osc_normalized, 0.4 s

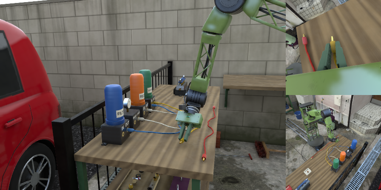R 818 200 32, -1 77 -64, 100 2 0, 14. Base. Camera 448 1116 492, 51 -82 -24, -85 -52 -3

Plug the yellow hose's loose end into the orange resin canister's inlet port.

[0.260, -0.243, 0.329, 0.077, -0.019, -0.394, 1.00, 0.000, 0.000, 0.000]
